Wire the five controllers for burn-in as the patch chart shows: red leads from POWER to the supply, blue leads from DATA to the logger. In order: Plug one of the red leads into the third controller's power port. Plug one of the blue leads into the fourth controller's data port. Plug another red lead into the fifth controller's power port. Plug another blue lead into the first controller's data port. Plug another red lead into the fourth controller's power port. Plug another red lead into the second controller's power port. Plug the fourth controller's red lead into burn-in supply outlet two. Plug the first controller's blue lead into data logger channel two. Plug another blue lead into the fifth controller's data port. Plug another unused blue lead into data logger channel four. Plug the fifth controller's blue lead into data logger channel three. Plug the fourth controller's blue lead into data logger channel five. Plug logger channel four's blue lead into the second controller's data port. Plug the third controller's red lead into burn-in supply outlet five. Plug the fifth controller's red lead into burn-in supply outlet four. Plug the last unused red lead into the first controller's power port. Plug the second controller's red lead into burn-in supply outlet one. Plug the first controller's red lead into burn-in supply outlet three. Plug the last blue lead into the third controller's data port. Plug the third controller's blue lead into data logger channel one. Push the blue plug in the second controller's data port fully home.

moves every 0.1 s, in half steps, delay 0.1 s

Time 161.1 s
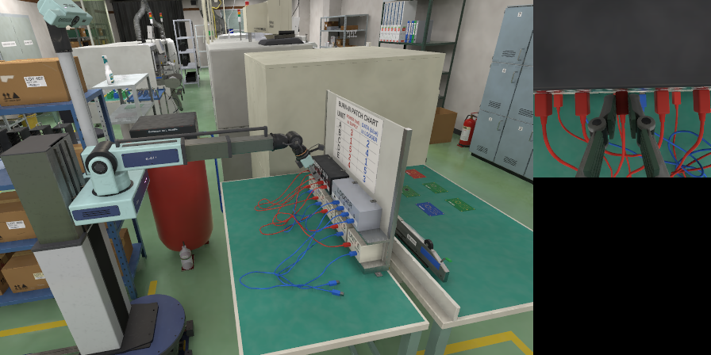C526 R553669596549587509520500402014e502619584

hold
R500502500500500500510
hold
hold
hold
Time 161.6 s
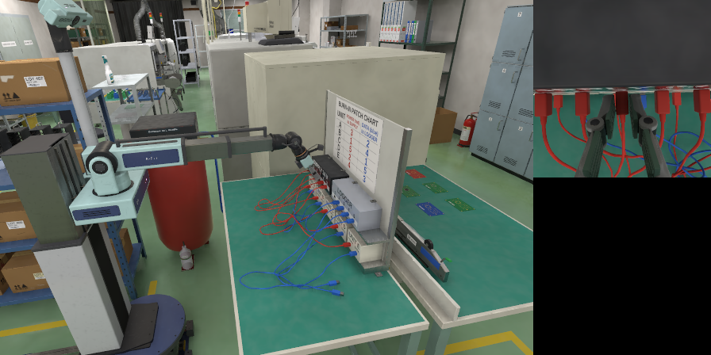C526 R553669596550586510520500402024e501620584

R490486494
R475460485
R463450456500504500500
R461458415500510500500
R465478377500514500500
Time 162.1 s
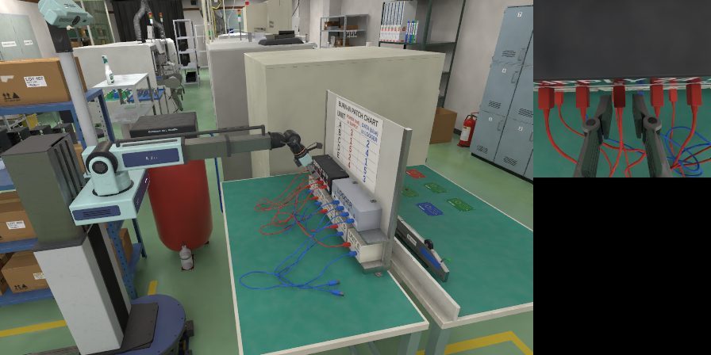C526 R550664592550586509519499402024e497614580

R469494355500516500500
R472502347500518500500
R473504344500518500500
R474508341500520500500
R476512342500518500500
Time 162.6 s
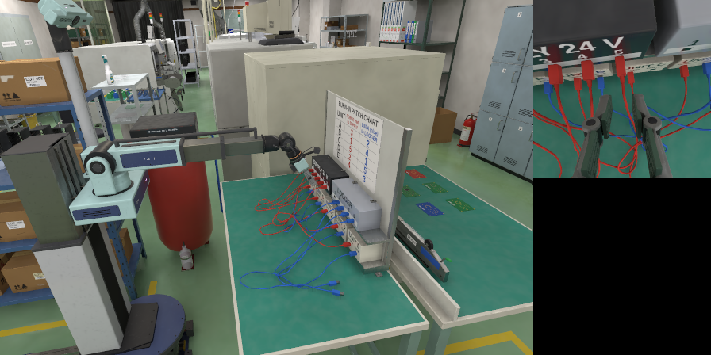C526 R545663568550586505509500400024e491614562

R478518341500518500500
R482522344500518500500
R485528345500520500500
R486530344498520501500
R486532344498520501500
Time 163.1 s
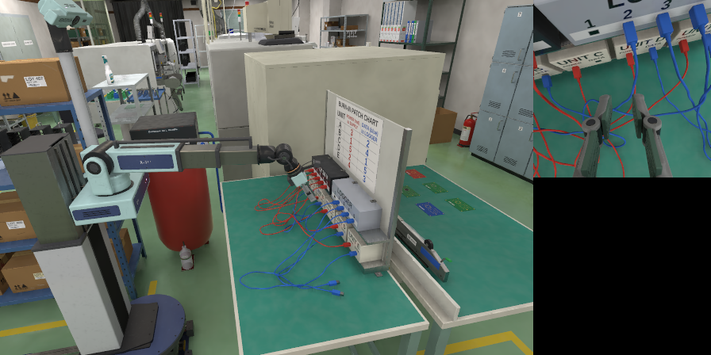C526 R541667535551586498496501400024e487618534

R488532343498518501500
R489534345500518500500
R489534345500518500500
R489536345500520500500
R491536344498518501500
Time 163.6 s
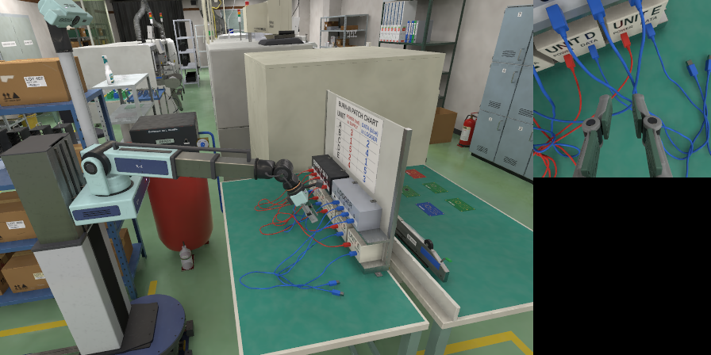C526 R539673508550586493485500401024e486622516

R494542347498518501500
R501552351498516501500
R507564354500514500500
R512572361500514500500
R516574372500512500500
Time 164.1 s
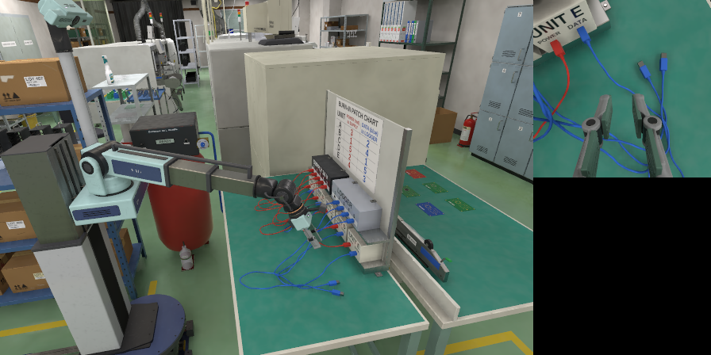C526 R539683476548586487473500404024e488632489

R516570387500510500500
R512554416
R509534449
hold
hold
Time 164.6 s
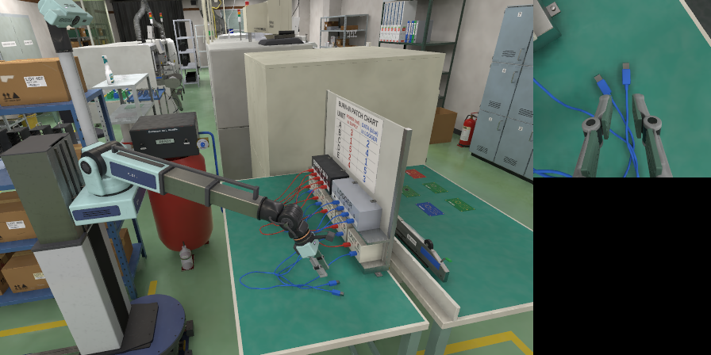C526 R542693458548587485468501405024e492641476

hold
R499500498
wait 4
R500498500
hold
hold
hold
R513524496500502500500
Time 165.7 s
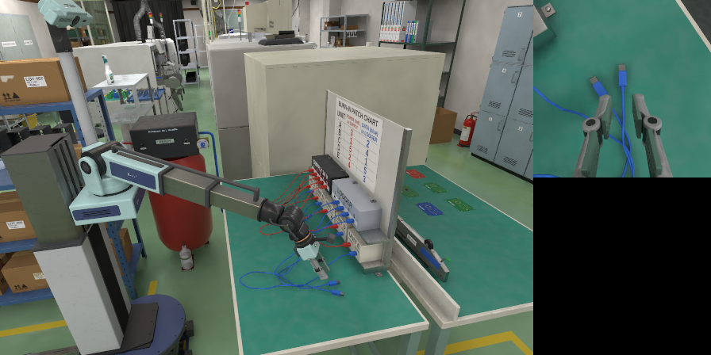C526 R542694457548587484468500405024e492641476

R526546490
R540570485498504501500
R545580483498504501500
R541576484
R534566488
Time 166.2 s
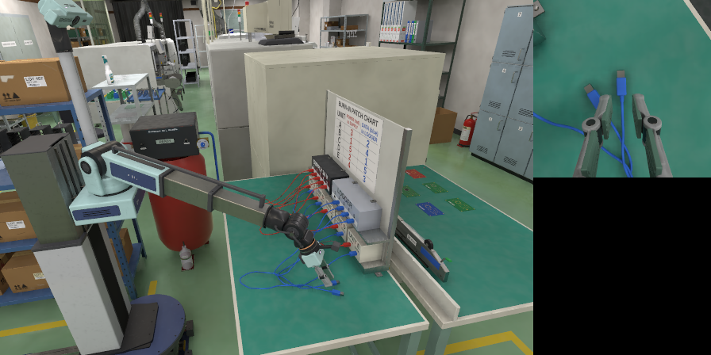C526 R547702455547587483467500406024e497648474

R525548492500502500500
R515528495
hold
hold
hold
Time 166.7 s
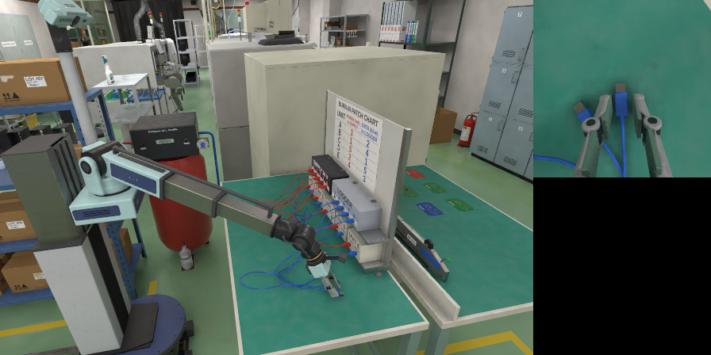C526 R552711454547587482466500406024e502657473

R500502500500500500476
hold
hold
hold
R500500500
